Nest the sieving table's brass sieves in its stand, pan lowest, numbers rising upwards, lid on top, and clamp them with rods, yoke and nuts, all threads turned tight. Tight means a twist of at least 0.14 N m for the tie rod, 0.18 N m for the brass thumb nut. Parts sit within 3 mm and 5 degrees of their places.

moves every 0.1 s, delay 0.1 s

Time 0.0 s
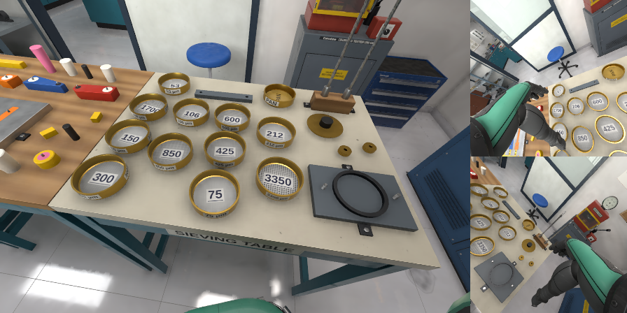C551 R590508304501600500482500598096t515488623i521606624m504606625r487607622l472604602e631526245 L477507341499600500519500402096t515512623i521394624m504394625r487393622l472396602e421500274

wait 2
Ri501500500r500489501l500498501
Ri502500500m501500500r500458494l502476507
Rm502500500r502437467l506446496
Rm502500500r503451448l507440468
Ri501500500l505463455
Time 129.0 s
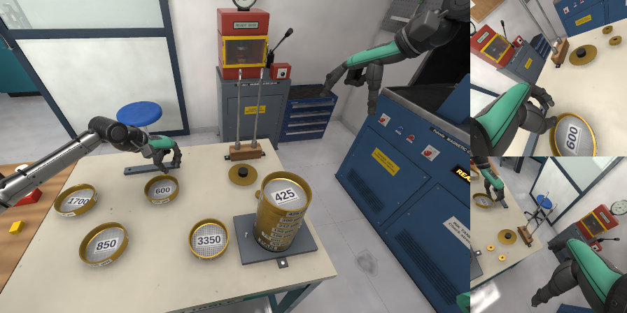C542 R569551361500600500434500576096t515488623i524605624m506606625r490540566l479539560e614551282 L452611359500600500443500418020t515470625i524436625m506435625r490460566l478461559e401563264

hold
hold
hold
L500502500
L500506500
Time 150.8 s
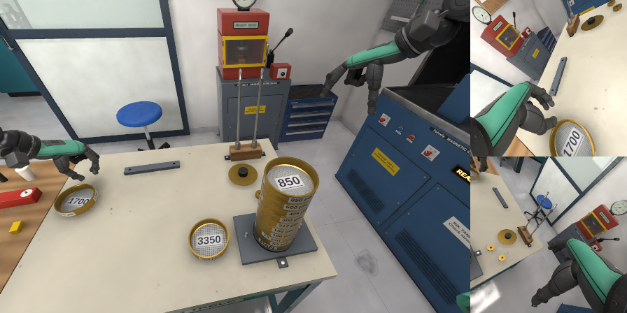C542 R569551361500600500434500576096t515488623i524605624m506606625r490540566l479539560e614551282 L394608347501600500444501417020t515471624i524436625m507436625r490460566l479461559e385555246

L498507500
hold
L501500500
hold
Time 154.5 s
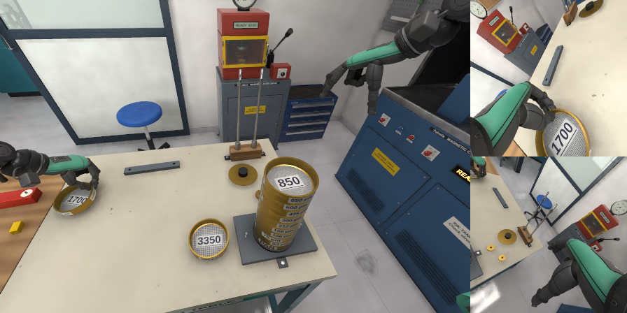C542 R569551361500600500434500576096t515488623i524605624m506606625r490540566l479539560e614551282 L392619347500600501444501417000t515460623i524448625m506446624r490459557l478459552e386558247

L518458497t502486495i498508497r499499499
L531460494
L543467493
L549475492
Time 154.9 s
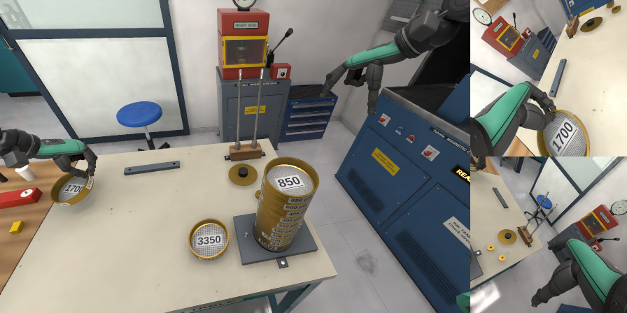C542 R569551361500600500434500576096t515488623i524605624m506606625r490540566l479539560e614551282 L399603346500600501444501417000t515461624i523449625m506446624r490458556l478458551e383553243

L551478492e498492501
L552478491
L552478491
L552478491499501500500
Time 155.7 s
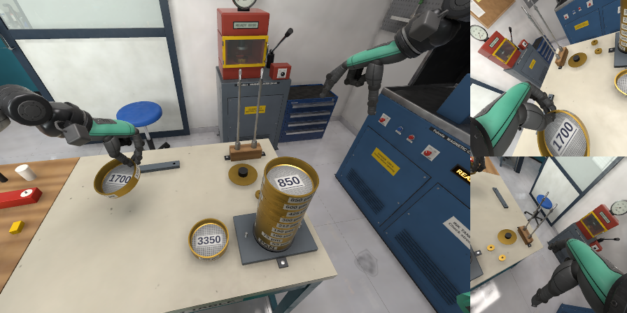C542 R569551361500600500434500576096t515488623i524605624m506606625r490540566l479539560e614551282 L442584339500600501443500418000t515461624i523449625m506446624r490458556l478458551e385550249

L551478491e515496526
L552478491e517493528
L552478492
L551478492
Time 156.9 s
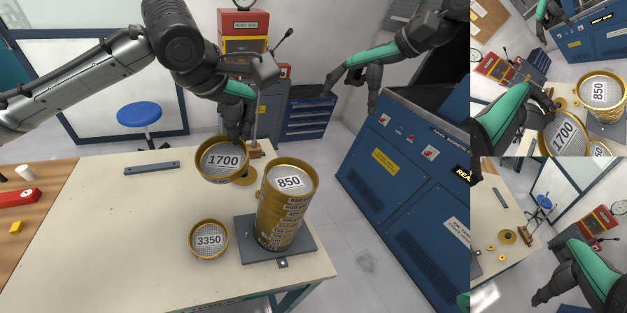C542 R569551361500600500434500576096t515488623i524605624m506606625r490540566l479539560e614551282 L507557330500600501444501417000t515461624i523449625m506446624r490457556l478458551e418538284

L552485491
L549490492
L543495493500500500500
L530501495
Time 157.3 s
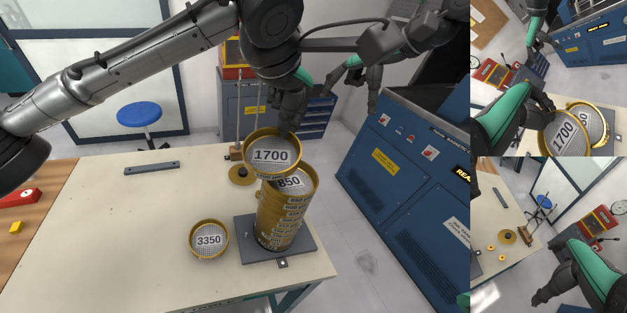C542 R569551361500600500434500576096t515488623i524605624m506606625r490540566l479539560e614551282 L529550327500600501444501417000t515461624i523449625m506446624r490457556l478458551e437532290

L515507497
L504508499
hold
hold
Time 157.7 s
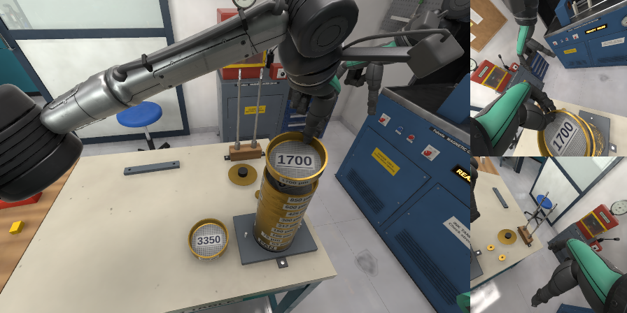C542 R569551361500600500434500576096t515488623i524605624m506606625r490540566l479539560e614551282 L538552325500600501444500417000t515461624i523449625m506446624r490457556l478458551e444532291

hold
hold
hold
hold
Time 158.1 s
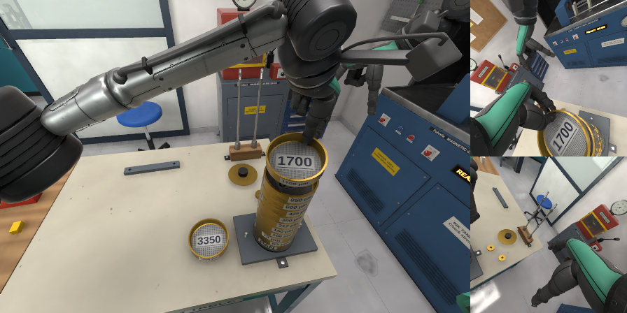C542 R569551361500600500434500576096t515488623i524605624m506606625r490540566l479539560e614551282 L538553325500600501444501417000t515461624i523449625m506446624r490457556l478458551e444532291

L500502499
L500505499
L500506498
L500506498
L500508499
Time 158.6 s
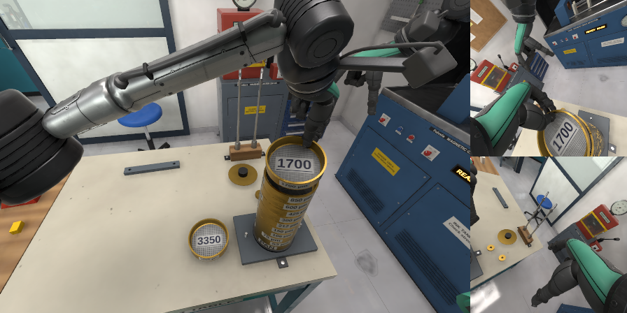C542 R569551361500600500434500576096t515488623i524605624m506606625r490540566l479539560e614551282 L538554325500600501444501417000t515461624i523449625m506446624r490457556l478458551e443533291

L499510500e497502500
L499511500
L500511500
L500512499
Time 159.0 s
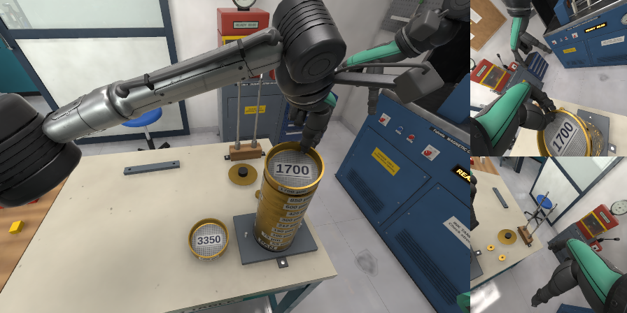C542 R569551361500600500434500576096t515488623i524605624m506606625r490540566l479539560e614551282 L538558325500600501444501417000t515461624i523448625m506446624r490457556l478458551e442534291

L500511499
L501509501
L503508503
L503505503
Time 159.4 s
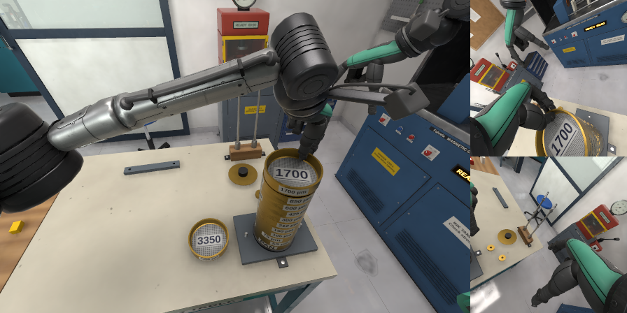C542 R569551361500600500434500576096t515488623i524605624m506606625r490540566l479539560e614551282 L538563325500600501444501417000t515460624i523448625m506446624r490457556l478458551e442537291

hold
hold
L500501500t502489496i499505498m500504498
L500500500t501496499i500502499m500501499
Lt500501500i500499500m500499500
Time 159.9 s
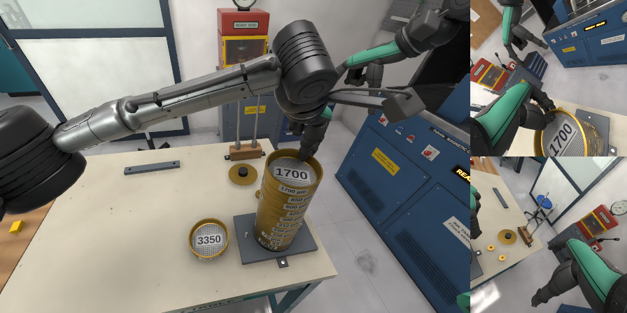C542 R569551361500600500434500576096t515488623i524605624m506606625r490540566l479539560e614551282 L538564326500600501444501417000t515461624i523448625m506446624r490457556l478458551e443537291

L501500501t500501500i500499500m500499500
L501495500t500501500i500498500m500498500
L500489500t500501499i500497500m500497500
L495481502t501505499i500492500m500494500r500501501l500501501
L489478506500499500500t501508500i500490500m500493501r500500503
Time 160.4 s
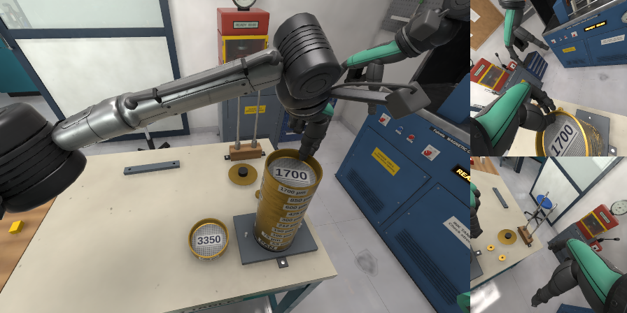C542 R569551361500600500434500576096t515488623i524605624m506606625r490540566l479539560e614551282 L539562326500600501444501417004t514464624i523446625m506444624r490457556l478458551e443536291

L476484514500497500500t500506501r500501504l501502505
L464496520500496500500i500496501m500496501r500501503l501501504
L458513516500495500500m500498501r500502506e465509493
L458527507500495500500l500500502e463515491
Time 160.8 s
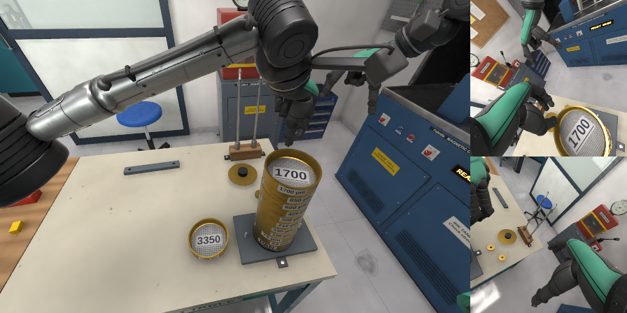C542 R569551361500600500434500576096t515488623i524605624m506606625r490540566l479539560e614551282 L529556331500600501447501415019t515471624i523436625m506437625r490458560l478460555e437534290

L463538497500494500500r500501504e464520488
L469544491500494500500r500500502l500500502
L472544488500495500500
L472546486499495501500r500500501l500500502
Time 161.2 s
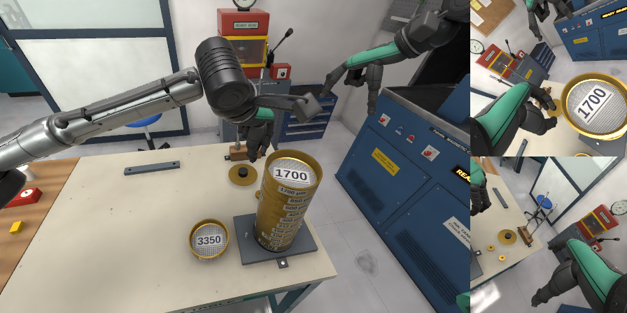C542 R569551362500600500434500576096t515488623i524605624m506606625r490540566l479539560e614551282 L514571331501600501454501411020t515471624i523436626m506436625r490460565l478460557e422543285

L472546487499495501500
L472546487500495500500l501500501
L472545487500495500500l501500501e475517478
L473544488500495500500e477515478
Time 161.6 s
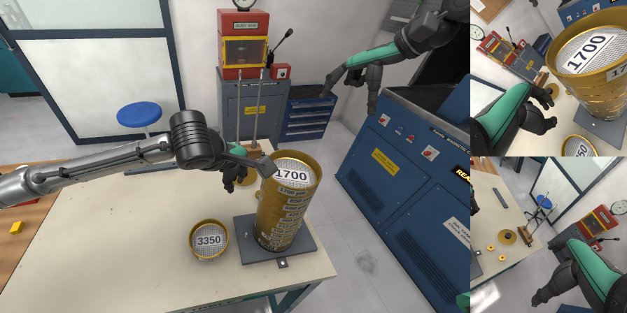C542 R569551362500600500434500576096t515488623i524605624m506606625r490540566l479539560e614551282 L500593324501600501461501408020t515471624i523436626m506436625r490460566l478460559e407555274

L478539490500496500500e482514480
L483533492500496500500e488512484
L490523496
L496515498
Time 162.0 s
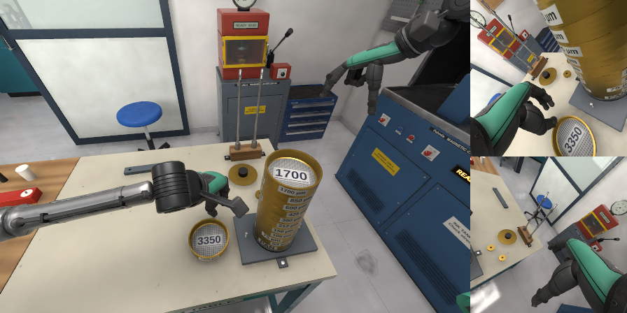C542 R569551361500600500434500576096t515488623i524605624m506606625r490540566l479539560e614551282 L492607320501600501466501406020t515471624i523436626m506436625r490460566l479461559e402559268

L500506500
L500502500
hold
hold
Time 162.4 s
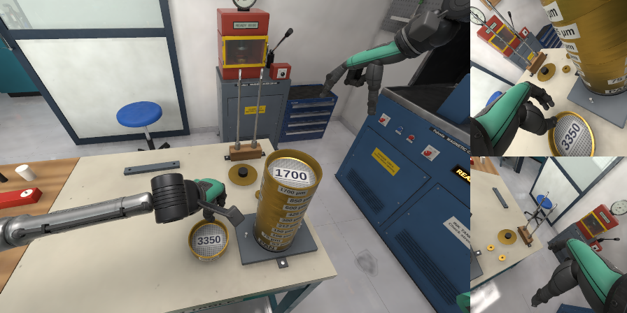C542 R569551361500600500434500576096t515488623i524605624m506606625r490540566l479539560e614551282 L491611320501600501467501406020t515471624i523436626m506436625r490460566l479461559e402560267

hold
L500503500
L501507501
L501513501
L501517501
L500519501
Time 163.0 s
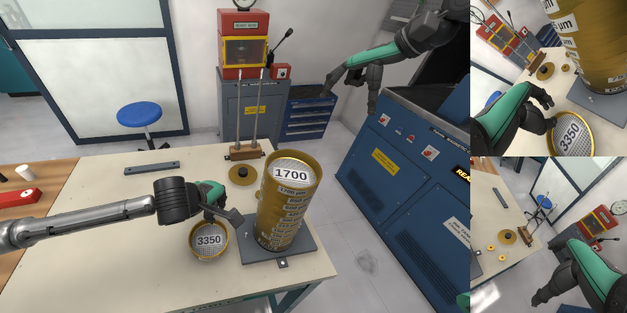C542 R569551361500600500434500576096t515488623i524605624m506606625r490540566l479539560e614551282 L491614320500600501467501406020t515471624i523436626m506436625r490460566l479461559e402562267

L500518501t500497500i500503500m500503500
L500513500t500497499i500502499m500501499
L500509499t501491498i500505499m500504499r500500498l500500499
L500504500t500499500i500501500m500501500r500500499l500501500
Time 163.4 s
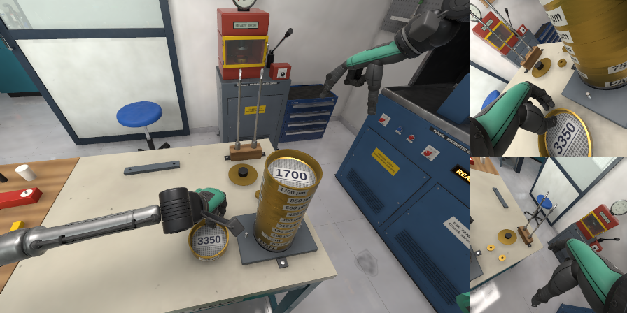C542 R569551361500600500434500576096t515488623i524605624m506606625r490540566l479539560e614551282 L491621321501600501467501406016t515469624i523438625m506438625r490460566l479461559e403565266

L500501500t500495499i500503500m500503500r500500499l500500499
Lt500502501i500499500m500500501r500500501l500500501
Lt500498500i500502500m500501500l501500500
Lt500502501m500501500l500500501
Lt500497500i500504500m500505500
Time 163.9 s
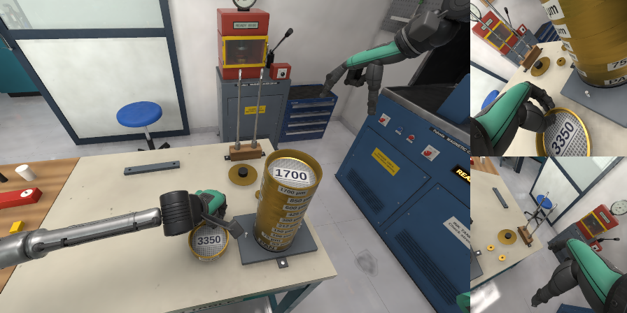C542 R569551361500600500434500576096t515488623i524605624m506606625r490540566l479539560e614551282 L491623320501600501467501406009t515465624i523441625m506440625r490460566l479461559e403565265

Li500504500
Lt500496500i500505500m500505500
Lt500497500i500505500m500505500
L500500500t500497501i500505500m500505500l501500500
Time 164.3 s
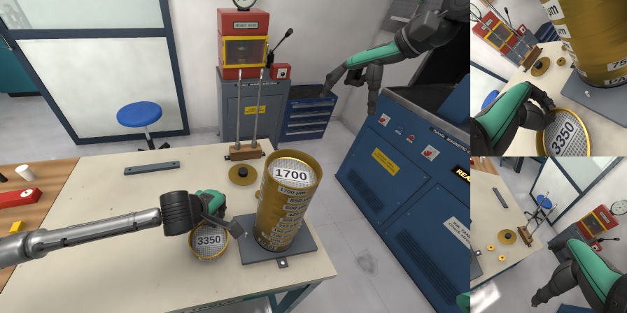C542 R569551361500600500434500576096t515488623i524605624m506606625r490540566l479539560e614551282 L491623320501600501467501406001t515462624i524446626m506445625r490460566l478461560e403565265

Lt500499500i500501500m500501500
Lt501492497i499503498m499502498r500500499l501500499
Lt501486494i498506497m499505496r500500497l500500497
Lt502484493i498507497m499507496
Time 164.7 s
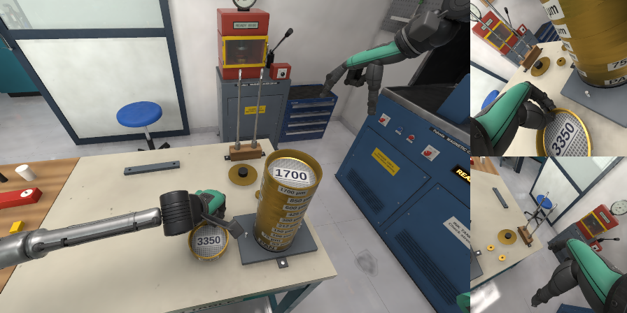C542 R569551361500600500434500576096t515488623i524605624m506606625r490540566l479539560e614551282 L491623320501600501467501406000t515460624i524447625m506447625r490460565l479461559e403565265

Lr500500497l501500497
Li498508497m500507497r500500497
Lr500500497l501499498
Lr500500497l500500498
L500499500
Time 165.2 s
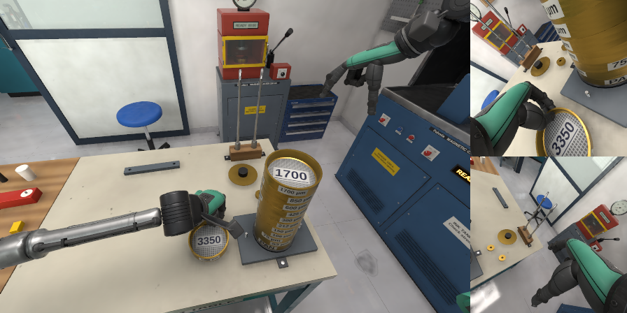C542 R569551361500600500434500576096t515488623i524605624m506606625r490540566l479539560e614551282 L491623321501600501467501406000t515460623i523448625m506448625r490460561l479460555e403566265

L500495500r500499497l500500498
L500489500
L500479499
L500469499r499499498l500499499e497485506
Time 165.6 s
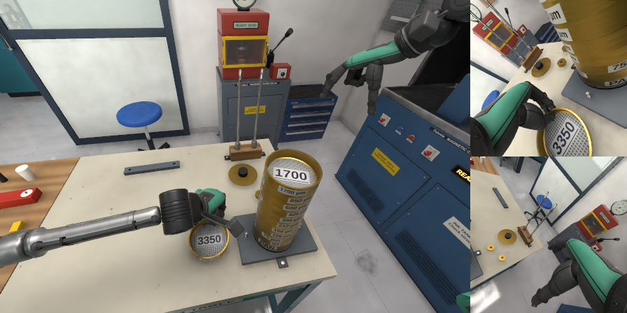C542 R569551361500600500434500576096t515488623i524605624m506606625r490540566l479539560e614551282 L491621321501600501467501406000t515460623i523448625m506448625r490459558l479460553e403565266

L502458500e498480510
L504451500
L507448499499503501500t502484494m499506497r500498499l500499499
L510447500499505501500
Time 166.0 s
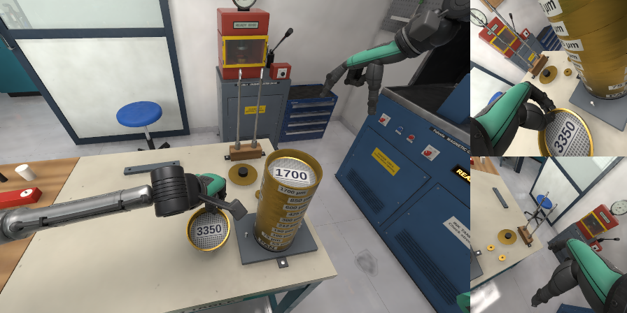C542 R569551361500600500434500576096t515488623i524605624m506606625r490540566l479539560e614551282 L492604321501600501467501406000t515461624i523448625m506448625r490458556l478459552e402558269

L511447501500505500500
L512447500500505500500e509475514
L512447500500504500500e511473515
L512447501500504500500e513474514
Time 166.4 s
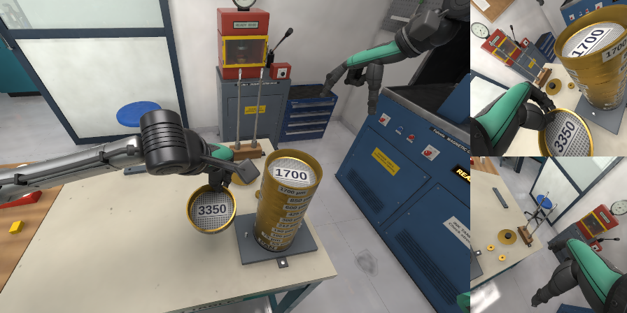C542 R569551361500600500434500576096t515488623i524605624m506606625r490540566l479539560e614551282 L496582321500600501461501408000t515461624i523448625m506448625r490457556l478458551e405549275

L512448500499505500500e514476513
L514448501499505500500e516475513
L520452501500505500500e523476515
L527456502500505500500e527476515
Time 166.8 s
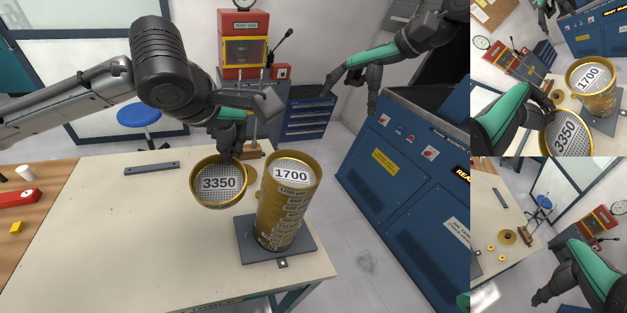C542 R569551362500600500434500576096t515488623i524605624m506606625r490540566l479539560e614551282 L502560321500600500455500411000t515461624i523448625m506448625r490457556l478458551e411538281

L537466504500505500500
L546477505500505500500
L551489505500504500500
L550496505500504500500
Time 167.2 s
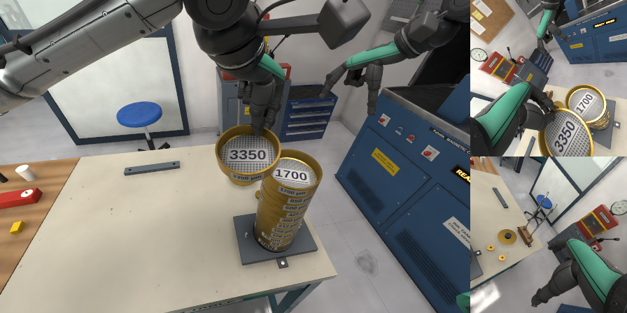C542 R569551362500600500434500576096t515488623i524605624m506606625r490540566l479539560e614551282 L517546323500600500448500414000t515461624i523448625m506448625r490457556l478458551e426529287

L543500504501503500500
L534502503501503499500
L520505502
L508508501
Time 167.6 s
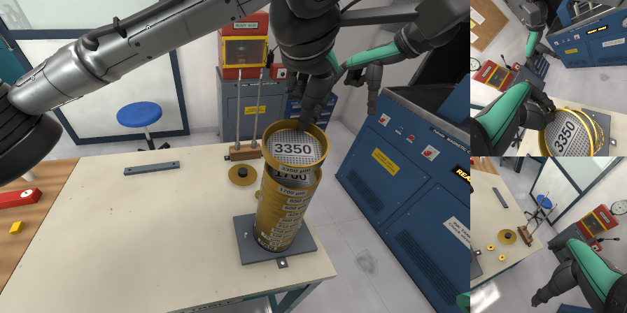C542 R569551361500600500434500576096t515488623i524605624m506606625r490540566l479539560e614551282 L535545325500600500444500417000t515461624i523448625m506448625r490457556l478458551e442526291

L501506501
L500502500
hold
hold
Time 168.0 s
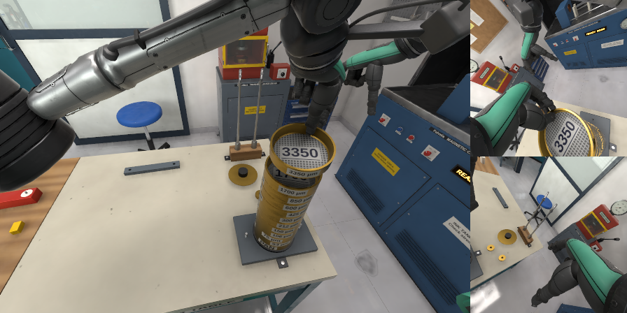C542 R569551362500600500434500576096t515488623i524605624m506606625r490540566l479539560e614551282 L538547326500600501444501417000t515461624i523448625m506448625r490457556l478458551e444527291

hold
L499504500
L499508501
L499510501
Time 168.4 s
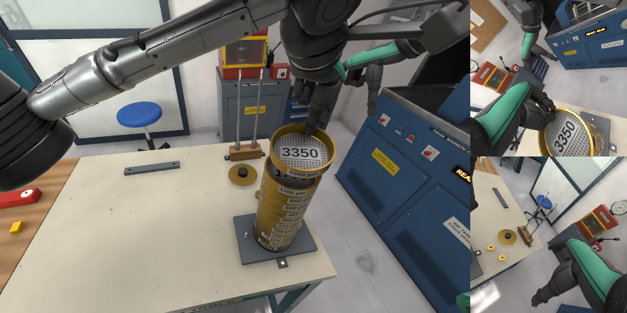C542 R569551362500600500434500576096t515488623i524605624m506606625r490540566l479539560e614551282 L537548326500600501443501418000t515461624i523448625m506448625r490457556l478458551e444528291

L498510501
L499511501t501484494m500505498e497502500
L499510500
L499509498
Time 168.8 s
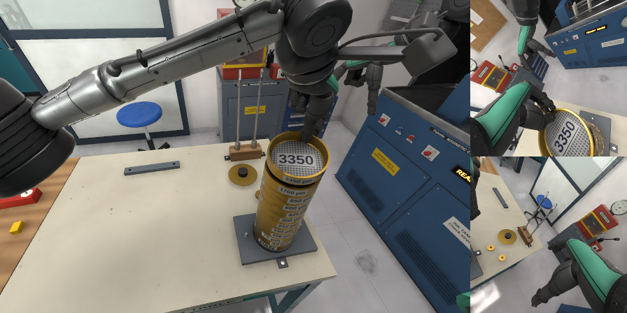C542 R569551361500600500434500576096t515488623i524605624m506606625r490540566l479539560e614551282 L537553326500600501444501417000t515461624i523448625m506448625r490457556l478458551e442530291

L498510497
L499508498
L500506499
L501506501
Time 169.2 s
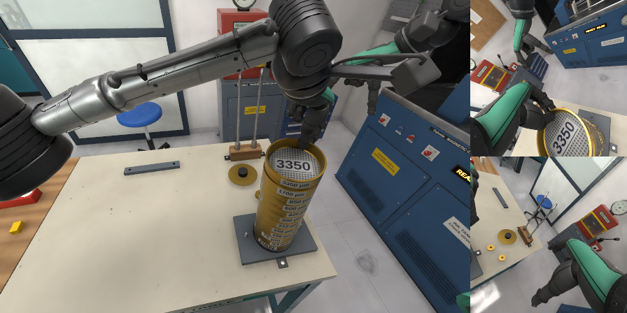C542 R569551361500600500434500576096t515488623i524605624m506606625r490540566l479539560e614551282 L537557326500600501443501418000t515460624i523448625m506448625r490457556l478458551e441532291

L502507503
L503503503
hold
hold
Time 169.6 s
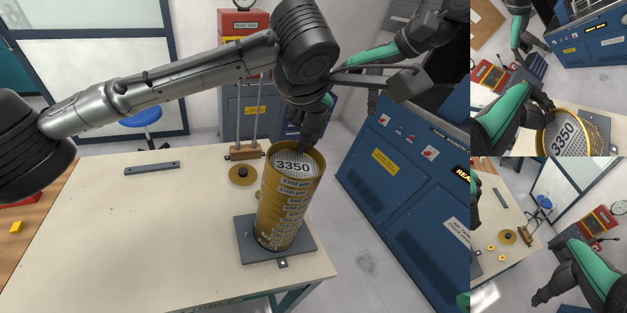C542 R569551361500600500434500576096t515488623i524605624m506606625r490540566l479539560e614551282 L537559326500600501443501418000t515460624i523448625m506448625r490457556l478458551e442532291

L500501500
Lt501488496i499506498m500504498
Lt500496499i500502499m500502499
L500500500t500501500i500499500m500499500
Lt500501500i500498500
L500499500t500501500i500498500m500498500
L500495500t500502500i500497500m500497500
L500489500m500498500
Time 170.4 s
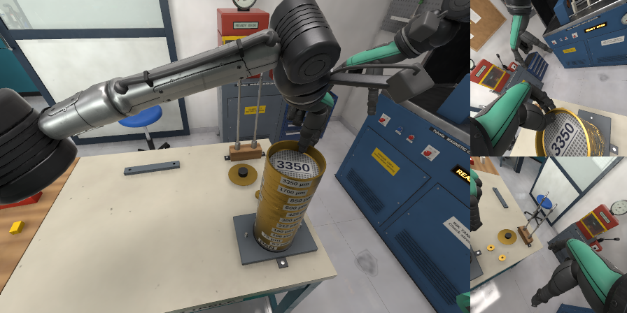C542 R569551361500600500434500576096t515488623i524605624m506606625r490540566l479539560e614551282 L537559326500600501443501418001t514463624i524446625m506446625r490457556l478458551e442532291

L497481504t500507500i500491500m500491500r500501502l500501501
L494477510t501513500i500487500m500487500r500502506l501502505
L486483522t501517500i500483500m500483500r500501504l500501504
L479493534t500516500i500484500m500485500r500503504l500501502
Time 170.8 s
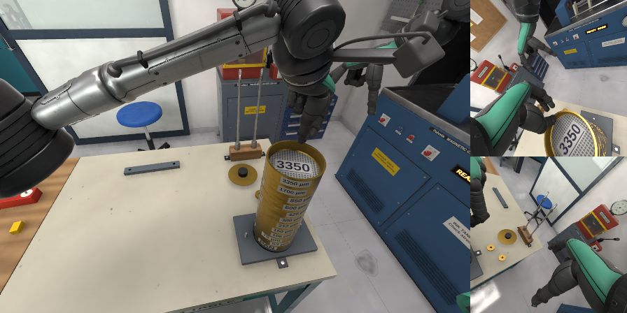C542 R569551362500600500434500576096t515488623i524605624m506606625r490540566l479539560e614551282 L536551329500600501443501418023t515473624i524435625m507434625r490459560l478460554e442529291

L473500543t500509500i500490500m500490500r500502504l501502503
L471504545e490502499
L472513544e491505499
L475523540r500500502l500500501e493511499
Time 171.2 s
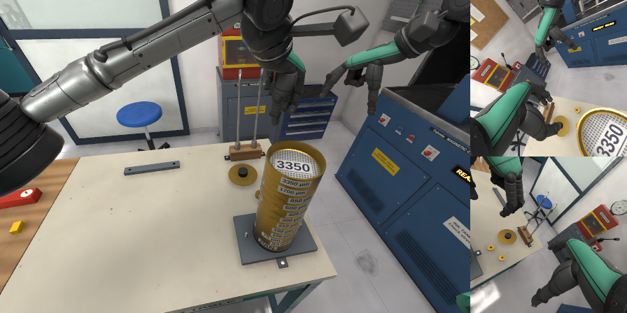C542 R569551361500600500434500576096t515488623i524605624m506606625r490540566l479539560e614551282 L526551345500600500443500418047t515484624i524422625m507422625r490461564l479462557e439530290

L480535532l500499501e494518499
L486545524r500499501e495522499
L490551517r500499501l500499501e495525498
L492552514501499500500e496525497
